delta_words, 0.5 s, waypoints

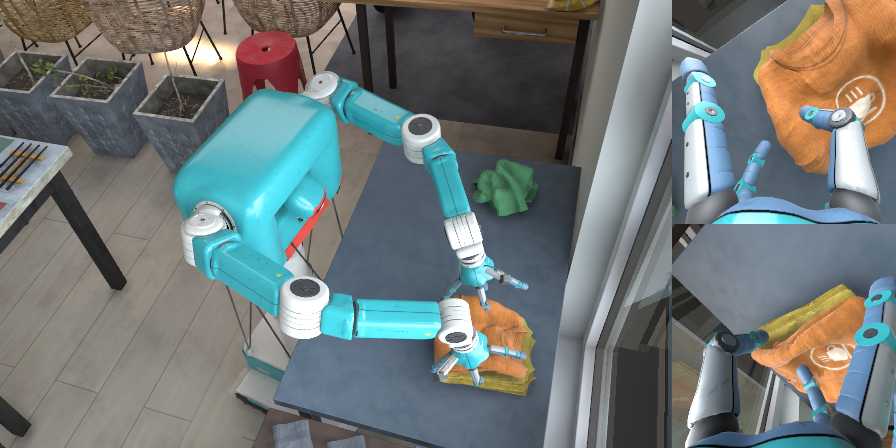R 164 1252 687, 28 96 7, 3 -9 100, 48, tips 0 -31 123, 96 0 108, 0 31 123, -96 0 108. L 207 1250 863, 26 95 -15, -8 -14 -99, 48, tips 0 31 123, 92 0 112, 0 -31 124, -97 0 108. Base. Camera 1369, -9 74 67, 99 12 0

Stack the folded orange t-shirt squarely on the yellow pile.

R left 12 up 25 near 2 tipleft 1t500499500i501500499m500500500r500500500 L left 11 up 25 away 6 tipleft 1 close 1t500500500i503500497m500500500r500500500 B500500500
